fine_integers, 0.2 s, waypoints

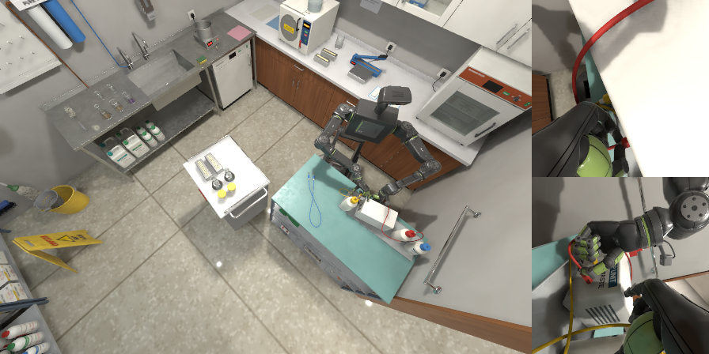R 554 102 119, 64 8 -76, 23 93 29, 73, tips 15 -12 123, 15 108 123, 7 43 74, -10 40 66, -21 39 60. L 511 190 51, 7 -65 -76, 4 -76 65, 0, tips 16 -38 106, 19 -54 108, 7 -45 62, -10 -43 56, -22 -42 50. Base. Camera 1235 -370 1513, -38 -14 -91, -37 93 1
55418,10175,11854,4179,24237,2627,7255,1490,-1210,12278,1536,10768,12274,653,4322,7421,-995,4028,6581,-2130,3890,5965,51143,19025,5099,24320,814,655,0,1561,-3835,10617,1873,-5404,10819,687,-4550,6212,-979,-4337,5590,-2198,-4189,5037,0,0,0

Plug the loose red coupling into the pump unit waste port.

55226,10063,10658,3893,24472,2287,5801,1496,-1223,12274,2448,9016,12763,653,4323,7431,-1001,4073,6527,-2079,3896,5887,52151,18719,5353,24240,718,860,0,1979,-5183,9823,2237,-3910,9913,687,-4554,6208,-988,-4350,5581,-2171,-4191,5025,26,-5,-8
